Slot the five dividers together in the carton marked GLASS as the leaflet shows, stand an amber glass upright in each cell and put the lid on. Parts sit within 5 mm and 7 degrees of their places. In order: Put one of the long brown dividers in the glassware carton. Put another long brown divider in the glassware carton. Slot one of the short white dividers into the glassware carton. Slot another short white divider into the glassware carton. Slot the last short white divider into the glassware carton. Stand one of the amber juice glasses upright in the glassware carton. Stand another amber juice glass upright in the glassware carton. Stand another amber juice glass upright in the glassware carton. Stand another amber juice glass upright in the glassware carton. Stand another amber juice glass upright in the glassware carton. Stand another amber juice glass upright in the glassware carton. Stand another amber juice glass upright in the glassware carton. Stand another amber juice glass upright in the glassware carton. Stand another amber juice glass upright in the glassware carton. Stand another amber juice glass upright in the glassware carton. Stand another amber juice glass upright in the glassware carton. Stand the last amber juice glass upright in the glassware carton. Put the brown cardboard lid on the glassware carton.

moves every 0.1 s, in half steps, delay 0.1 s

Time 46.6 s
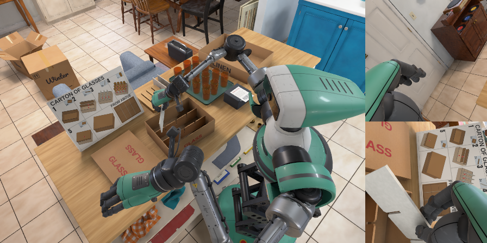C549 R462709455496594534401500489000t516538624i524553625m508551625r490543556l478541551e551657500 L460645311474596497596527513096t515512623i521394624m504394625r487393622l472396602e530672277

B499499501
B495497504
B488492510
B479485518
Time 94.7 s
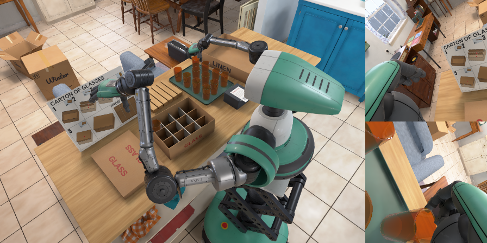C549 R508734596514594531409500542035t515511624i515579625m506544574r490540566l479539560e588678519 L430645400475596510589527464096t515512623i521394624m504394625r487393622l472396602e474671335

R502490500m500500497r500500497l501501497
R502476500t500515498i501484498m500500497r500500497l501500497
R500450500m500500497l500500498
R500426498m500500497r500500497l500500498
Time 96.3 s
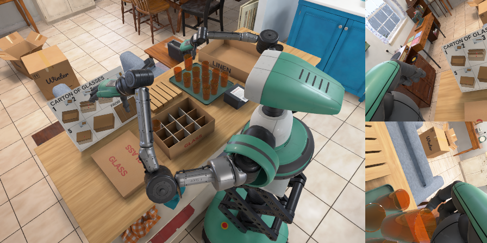C549 R495706556511594532406500534033t515513624i515578625m506545563r490542556l478541551e596663518 L430645400475596510589527464096t515512623i521394624m504394625r487393622l472396602e474671335

R463496390500492500500
R463498390498492500500
R463498388498492500500e463482489
R463500388500494500500e455476484
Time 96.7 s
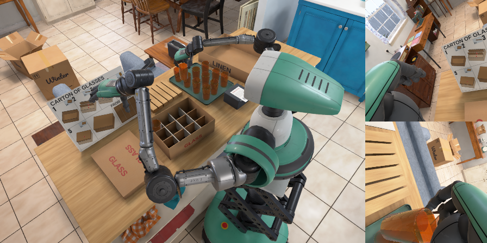C549 R488706534509594533404500528033t515513624i515578625m506545563r490542556l478541551e592661517 L430645400475596510589527464096t515512623i521394624m504394625r487393622l472396602e474672335

R463498388500494500500
R465500389498492498500
R463498390498492500500
R463498390500492500500e440482471
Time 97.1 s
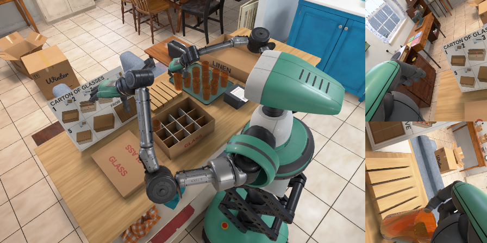C549 R481706511508594533403500524033t515513624i515578625m506545563r490542556l478541551e582657514 L430645400475596510589527464096t515512623i521394624m504394625r487393622l472396602e474671335

R463498388500492500500e441480467
R465498389500492500500e435482460
R465500389500494500500e437488459
R463498390500492500500e434490452
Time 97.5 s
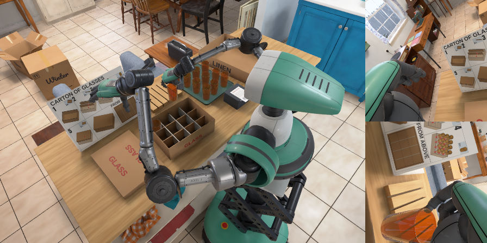C549 R473706489506594534402500518033t515513624i515578625m506545563r490542556l478541551e570654507 L430645400475596510589527464096t515512623i521394624m504394625r487393622l472396602e474671335

R465498397500492500500e438492451
R470498405498494502500e448492453
R480500430498496502500t499515498i502484497r500501500
R491496465
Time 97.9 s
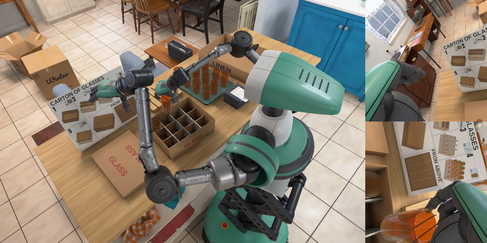C549 R466706468505594534401500514033t515513624i515578625m506545563r490542556l478541551e557652498 L430645400475596510589527464096t515512623i521394624m504394625r487393622l472396602e474671335

hold
hold
hold
hold
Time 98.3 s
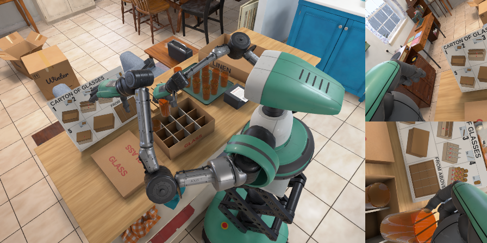C549 R465706463504594533401500513033t514513624i515577625m506545563r490543556l478541551e555652495 L430645400475596510589527464096t515512623i521394624m504394625r487393622l472396602e474671335

R500498500
hold
R500498502
hold
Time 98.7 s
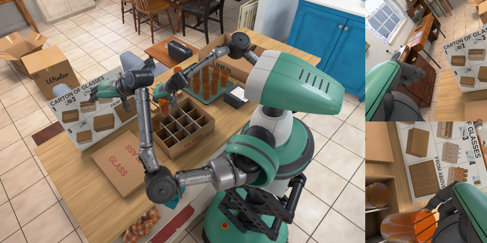C549 R465706463504594533401500513033t514513624i515577625m506545563r490543556l478541551e555652496 L430645400475596510589527464096t515512623i521394624m504394625r487393622l472396602e474671335

hold
hold
R500530498502500500500
R500564496
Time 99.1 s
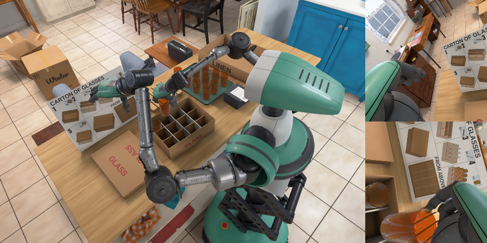C549 R465706463504594533401500513033t514513624i515577625m506545563r490543556l478541551e555652496 L430645400475596510589527464096t515512623i521394624m504394625r487393622l472396602e474671335

R500590496
R500590498e484536501
R502584500e488528499
R502572498
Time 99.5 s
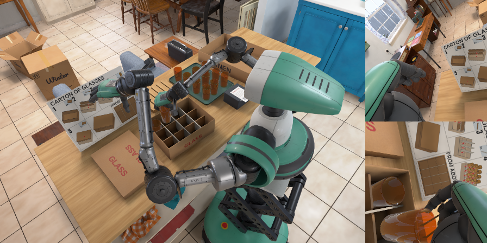C549 R464721463504594534401500513033t514513624i515577625m506545563r490543556l478541551e553659496 L430645400475596510589527464096t515512623i521394624m504394625r487393622l472396602e474671335

R502554498
R502540500t501512499i501489498
R502522502t500504500i500496500
R502510500t500499500i500501500
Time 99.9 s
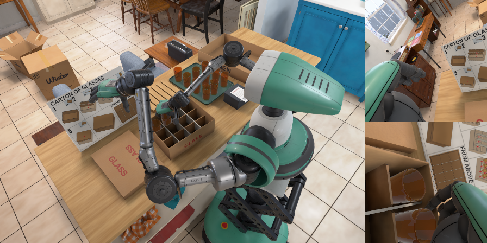C549 R465734463504594534401500513033t514513624i515578625m506545563r490543556l478541551e551664496 L430645400475596510589527464096t515512623i521394624m504394625r487393622l472396602e474671335

Rt500499500i500501500
Rt500498500i500501500
Rt500498500i500502500
Rt500498500
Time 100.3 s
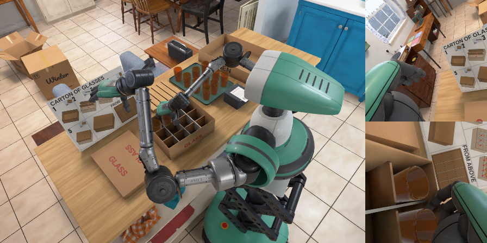C549 R465735463504594534401500513036t513511624i515579625m506545563r490543556l478541551e551664496 L430645400475596510589527464096t515512623i521394624m504394625r487393622l472396602e474671335

hold
R500486500t501501500i500502500m500499505r500498503l500499501
R500462500m500499506r500499503l500498505
R503438510t501496500i500506500m500500506r500498507l500499504
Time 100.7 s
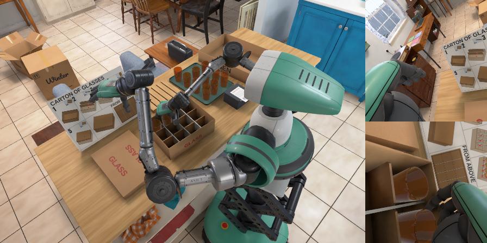C549 R465733463504594534401500513038t514509624i515582625m506544565r490542558l478541552e551664496 L430645400475596510589527464096t515512623i521394624m504394625r487393622l472396602e474671335

R508424527t501496500m500500506r500500504e527462512
R511434555m500500505r500500504l501500502
R517460586m500500504r500500502
R521488606498502498500r500500502l500500502
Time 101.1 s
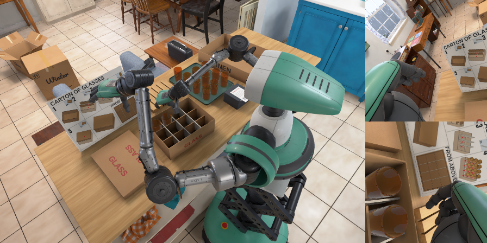C549 R466720470504594534401499513044t515506624i515587625m506544573r490541563l479540556e556658499 L430645400475596510589527464096t515512623i521394624m504394625r487393622l472396602e474671335

R521498612r500500502l500500502e559504543
R521500612500502500500r500499501
R521500610r500499501
R523498610l500500501
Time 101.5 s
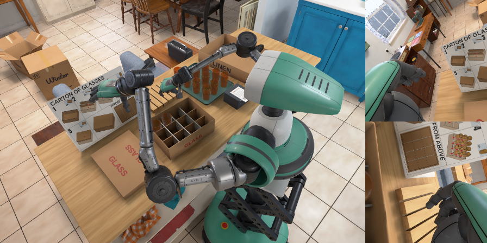C549 R470719493505594534401500514045t515506624i515587625m506544574r490541565l478540558e567659508 L430645400475596510589527464096t515512623i521394624m504394625r487393622l472396602e474672335

R523500610500502500500
R523500610e544512522
R521500610l501499501e539510517
R521498612e535506513
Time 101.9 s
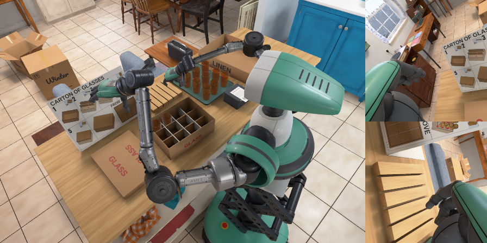C549 R475720515505594534401500515045t515506624i515587625m506544574r490540566l478540559e578662514 L430645400475596510589527464096t515512623i521394624m504394625r487393622l472396602e474671335

R523500610500502500500
R523498610
R523500610
R521498612502502500500
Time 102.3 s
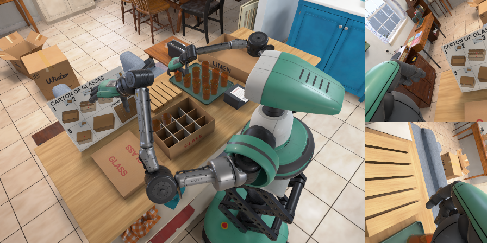C549 R479719538505594533401500515045t515506624i515587625m506544574r490540566l479539560e584665517 L430645400475596510589527464096t515512623i521394624m504394625r487393622l472396602e474671335

R521498610
R521498604e498512502
R520500592e494508499
R512498565
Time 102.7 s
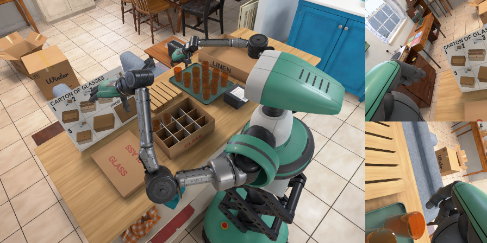C549 R483719560506594534401500516045t515506624i515587625m506544574r490540566l479539560e585668517 L430645400475596510589527464096t515512623i521394624m504394625r487393622l472396602e474671335

R505498531
hold
hold
hold
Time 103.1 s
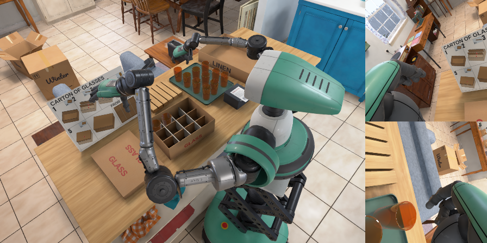C549 R484719566506594534401500516045t515506624i515587625m506544574r490540566l479539560e584669517 L430645400475596510589527464096t515512623i521394624m504394625r487393622l472396602e474671335

R502500500500502500500
R494510503
R479530506
R469548505
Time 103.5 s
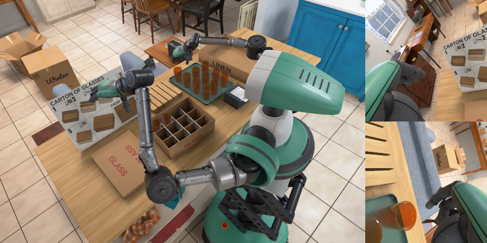C549 R483721566506594534401500517045t515506624i515587625m506544574r490540566l479539560e583669517 L431645400475596510589527464096t515512623i521394624m504394625r487393622l472396602e474671335

R471558506
R482552504t500505500i500495500
R492544501
R498528500t500505500i500495500
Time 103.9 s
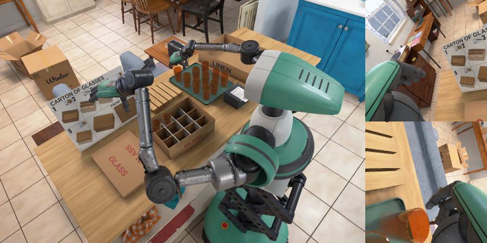C549 R478731567506594533401501517041t515508624i515585625m506544574r490540566l479539560e576674515 L430645400475596510589527464096t515512623i521394624m504394625r487393622l472396602e474671335

Rt500504500i500495500
Rt500504500i500495500
Rt500504500i500495500
Rt500499500i500499500
Rt501504500i501495500l500500499
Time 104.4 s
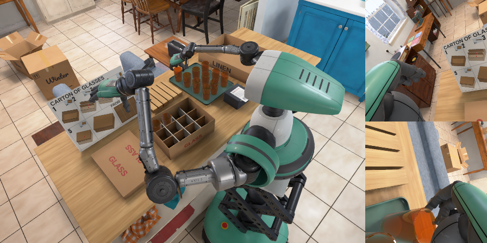C549 R478734567506594534401500517034t515512624i515578626m506544574r490540566l479539560e575676515 L430645400475596510589527464096t515512623i521394624m504394625r487393622l472396602e474671335

Rt501510499i501490499m500500497r500500497l500500498
R502496500t501515499i502486498l501500497
R502484500m500500497r500500497
R500464500t500516498i501485497m500500497r500500497l501500497
R500436500m500500497r500500497e504470498
R500412498m500500497r500500497l500500498e502464498
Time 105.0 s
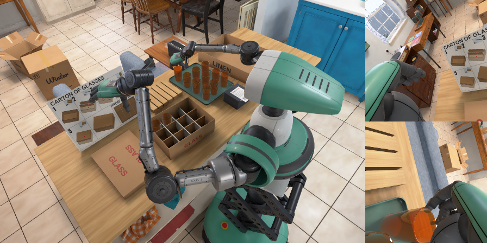C549 R478731567506594534401500517032t515514625i515577625m506544570r491540562l480539556e576675515 L430645400475596510589527464096t515512623i521394624m504394625r487393622l472396602e474671335

R501396490m500500497r500500497l500500498e506456497
R500394476e508456497
R499418444m500500497r499501498l500501498e522458500
R500450410500498500500e532468505
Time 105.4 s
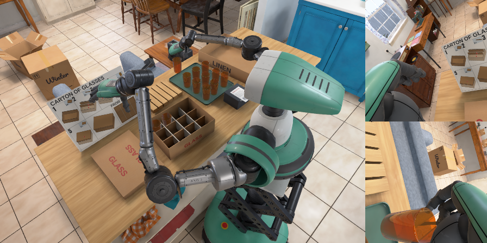C549 R478712565506594534401500517031t515514624i515577625m506544566r491540559l479539554e577667515 L430645400475596510589527464096t515512623i521394624m504394625r487393622l472396602e474671335

R501480390e532472505
R502492384t501515498m500501498r500501499l500501499e526476502
R502502382e514480499
R500498382498498500500
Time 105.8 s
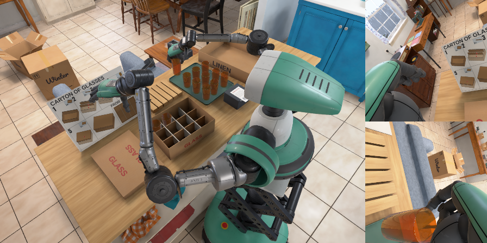C549 R479706545505594534401500516032t515514624i515577625m507544564r490541557l479540552e584661516 L430645400475596510589527464096t515512623i521394624m504394625r487393622l472396602e474671335

R500498382r500501499l500501499
R500498382498498500500
R500498382e483480489
R500500382500498498500e477474484
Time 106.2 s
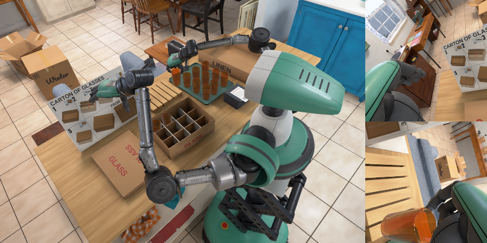C549 R479706522505594534401499515032t515514624i515577625m506545563r490542556l478541551e584658515 L430645400475596510589527464096t515512623i521394624m504394625r487393622l472396602e474671335

R500500384500498498500
R500498382
R500498382498498500500
R500498386e458478472
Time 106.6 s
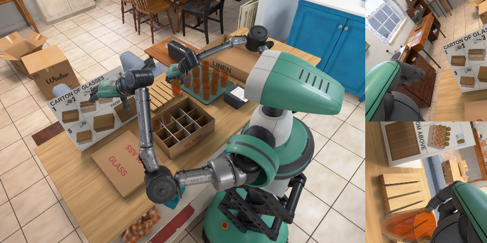C549 R479706498505594534401500514032t515514624i515577625m506545563r490542556l478542551e579654512 L430645400475596510589527464096t515512623i521394624m504394625r487393622l472396602e474671335

R501498398e458478470
R501498414e460482471
R500498448500498500500e477488482
Re491498493
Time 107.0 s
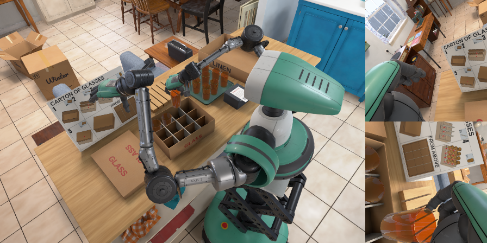C549 R479706477504594534401500514032t515514624i515577625m506545563r490542556l478542551e571650506 L430645400475596510589527464096t515512623i521394624m504394625r487393622l472396602e474671335

R500498498
hold
hold
R502530498
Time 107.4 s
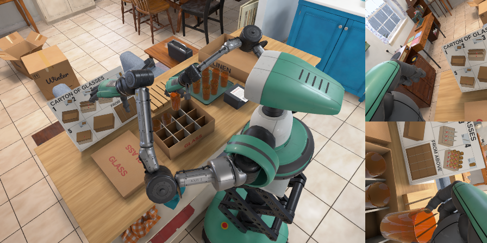C549 R479706474504594534401500513032t515514624i515577625m506545563r490542556l478542551e570649505 L430645400475596510589527464096t515512623i521394624m504394625r487393622l472396602e474672335

R502562498
R504590498e484530505
R502592500e480530500
R502586500
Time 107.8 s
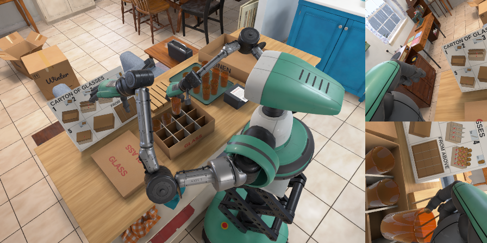C549 R479717474504594534401500513032t515514624i515577625m506545563r490542556l478542551e568653506 L430645400475596510589527464096t515512623i521394624m504394625r487393622l472396602e474671335

R502576500
R500556498
R500542498t500512499i502489499r500501500
R500522500500500500500t500504500i501496500
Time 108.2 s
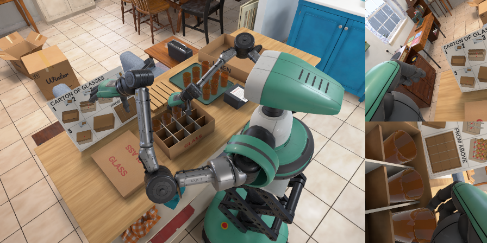C549 R479732474504594534401500513032t515514624i515577625m506545563r490542556l478542551e565660506 L430645400475596510589527464096t515512623i521394624m504394625r487393622l472396602e474671335

R502508500t500499500i500501500r500499500
Rr500499500
Rt501498500i500501500
Rt501497500i500501500
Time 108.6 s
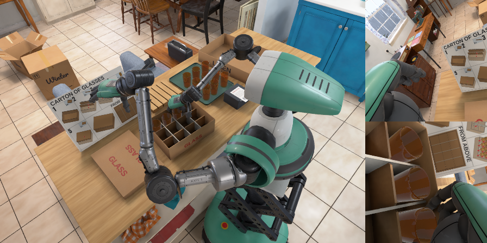C549 R479735474504594534401500513034t515513625i515579625m506545563r490542556l478542551e564661506 L430645400475596510589527464096t515512623i521394624m504394625r487393622l472396602e474671335

R502500500t500497500i500502500
Ri500502500
hold
R500496500i500501500m500500501
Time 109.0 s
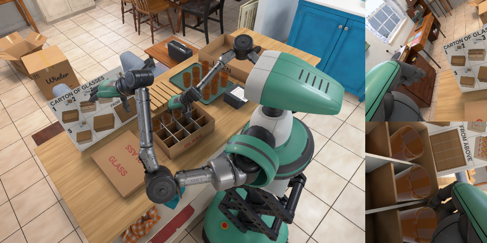C549 R479735474504594534401500513038t515510625i515581625m506545563r490542556l478542551e564661507 L430645400475596510589527464096t515512623i521394624m504394625r487393622l472396602e474671335

R500476500t500501500i500501500m500499505r500498503l500499501
R500452502t500498500i500504500m500498507r500499506l501498505e514474501
R505428514498500500500t500496500i500506500m500498508r500499505l500499504e530464507
R511420531m500500506l500499503e545464514
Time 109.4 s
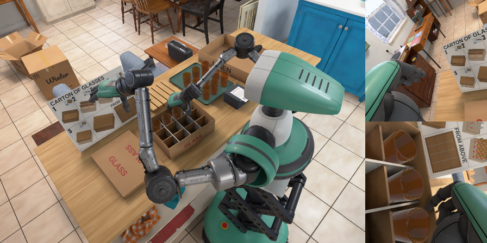C549 R479729474504594534401500513040t515509625i515584625m506543569r490540560l479540554e565659507 L430645400475596510589527464096t515512623i521394624m504394625r487393622l472396602e474671335

R525442562494502499500r500500502l501498503e566486530
R535470589490502501500m500501502r500500502l501499503e585508541
R539492606488502501500r500500502e591520542
R541498606488500501500r500500502e591524536
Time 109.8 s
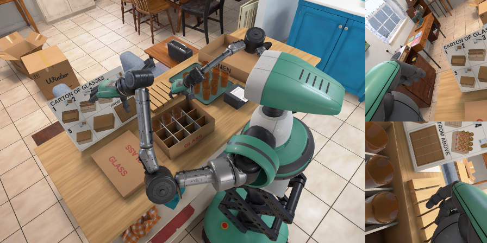C549 R484719488504596529401500514045t515506625i515588625m506544574r490540563l479539558e577656512 L430645400475596510589527464096t515512623i521394624m504394625r487393622l472396602e474671335

R539498606490502501500r500500502l500500501e584524527
R541498604490502501500l500500501e581526521
R541500604490502501500l500500501e573526514
R539498606490502503500e565524510
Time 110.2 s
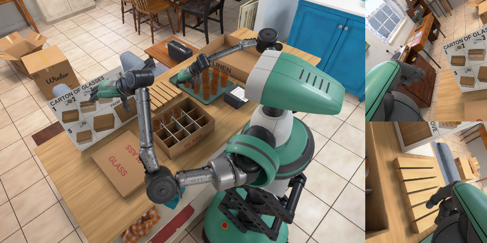C549 R493719509503598522401500514045t515506625i515588625m506544574r490540565l479539559e594661518 L430645400475596510589527464096t515512623i521394624m504394625r487393622l472396602e474671335

R539500606490502503500
R541500606490502501500
R541500606490502501500
R539498606490500501500
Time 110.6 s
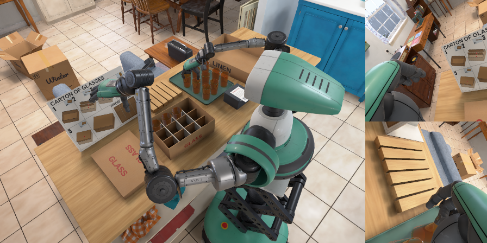C549 R500719530502599514401500515045t515506625i515588625m506544574r490540566l479539559e607666519 L430645400475596510589527464096t515512623i521394624m504394625r487393622l472396602e474671335

R539498606490500501500
R539498606490502501500e512510497
R541500606490502501500e502506500
R540500602490502501500e492504501
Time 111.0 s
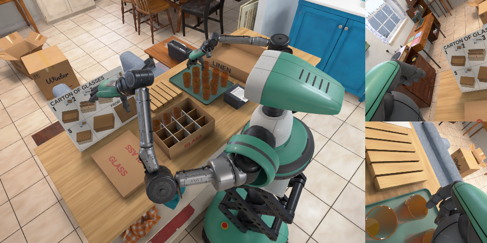C549 R508719551501600506401500516045t515506625i515588625m506544574r490540566l479539559e611670520 L430645400475596510589527464096t515512623i521394624m504394625r487393622l472396602e474671335

R536500591492502501500e484504503
R530498577494502501500
R518498546496500502500
hold
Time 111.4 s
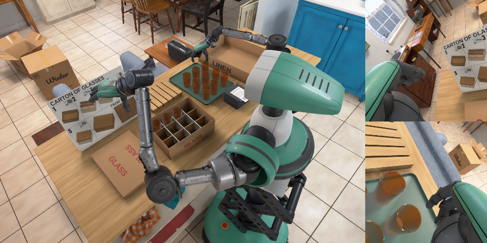C549 R515719569500600500401500517045t515506625i515588625m506544574r490540566l479539559e609671520 L430645400475596510589527464096t515512623i521394624m504394625r487393622l472396602e474671335

hold
hold
hold
R484520495
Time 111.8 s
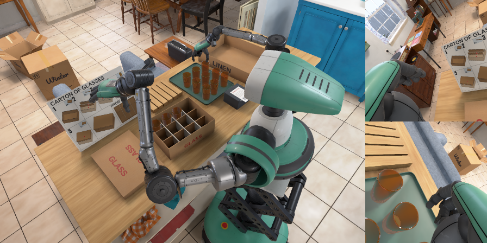C549 R515719569500600500401500517045t515506625i515588625m506544574r490540566l479539559e608671520 L430645400475596510589527464096t515512623i521394624m504394625r487393622l472396602e474671335

R471540489
R465556485
R469556487t500502500i500497500
R483550492t500504500i500495500
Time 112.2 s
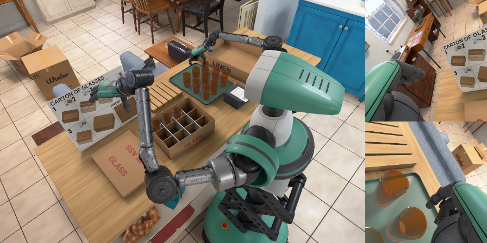C549 R510727567500600500401500517045t515506625i515588625m506544574r490540566l479539559e605673520 L430645400475596510589527464096t515512623i521394624m504394625r487393622l472396602e474671335

R492538495i500495500
R500522498t500504500i500495500
Rt500503500i500495500
Rt500503500i500495500
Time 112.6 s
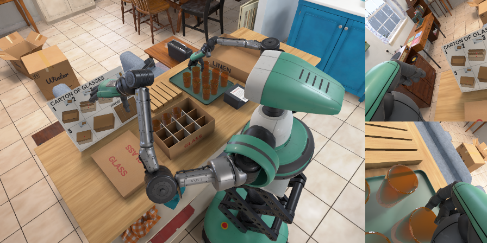C549 R508734566500600500401500517037t515510625i515581625m506544574r490540566l479539559e602675521 L430645400475596510589527464096t515512623i521394624m504394625r487393622l472396602e474671335

Rt500503500i500495500
Rt500504500i500495500
Rt500501500i500498500
Rt500507499i501493499m500500499r500500499l500500499
R500488500t501512499i502488498m500500497r500500497l501500497
R500474500t501514499i502486498
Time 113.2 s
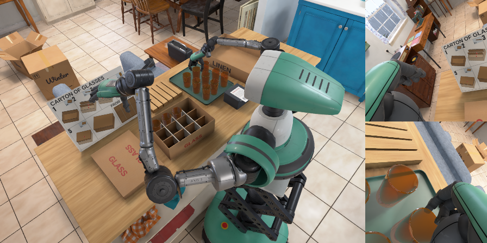C549 R508734566500600500401500517033t515512624i515577625m506544573r490540565l479539559e603675521 L430645400475596510589527464096t515512623i521394624m504394625r487393622l472396602e474671335

R500448500t501516498i501485497m500500497r500500497l501501497
R500424500m500500497r500500497l501500497e504472496
R499402494m500500497l500500498e502464496
R495390484i502485498m500500497r500500497l500500498e502464496
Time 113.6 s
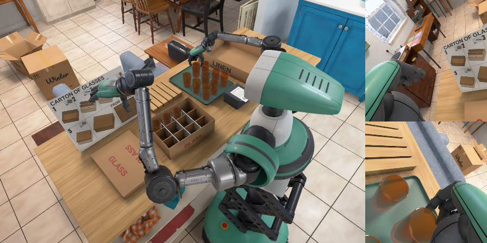C549 R508723567500600500401500517032t515513624i514576625m507544569r491540561l480539555e603673520 L430645400475596510589527464096t515512623i521394624m504394625r487393622l472396602e474671335

R492406457e513468493
R484438424m500500497r499501497l500501498
R483472398500498498500
R478488386m500500497
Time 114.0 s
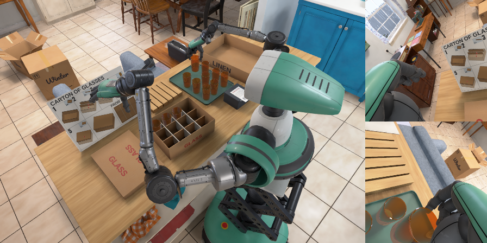C549 R506707556500600500401500517032t515513624i515577625m507544566r490540558l479540553e606666520 L430645400475596510589527464096t515512623i521394624m504394625r487393622l472396602e474671335

R478496384498498500500m500501498r500501499l500501499
R478498384e508488497
R478498384498498500500e500482496
R478498382m500500499r500501499l500501499
